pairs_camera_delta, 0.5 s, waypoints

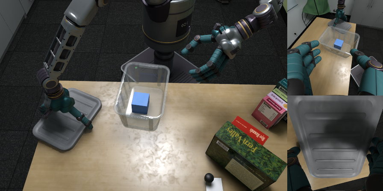R -427 123 1341, 0 58 82, -90 -36 26, 202, tips 0 -148 211, 37 143 217, 0 145 216, -37 145 216. L 225 -153 1100, -78 50 38, -23 -79 56, 123, tips 0 77 232, 37 -74 234, 0 -74 235, -37 -74 235. Camera 1177, -2 -58 -82

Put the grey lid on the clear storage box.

R: position x=+0 y=+1 z=-1 thumb thumb_x=+0 thumb_y=+24 thumb_z=+14 index index_x=+0 index_y=-11 index_z=+6 middle middle_x=+0 middle_y=-11 middle_z=+6 ring ring_x=+0 ring_y=-11 ring_z=+6 | L: position x=+0 y=+0 z=+0 grip=-1 thumb thumb_x=+0 thumb_y=-1 thumb_z=+0 index index_x=+0 index_y=+0 index_z=+0 middle middle_x=+0 middle_y=+0 middle_z=+0 ring ring_x=+0 ring_y=+0 ring_z=+0
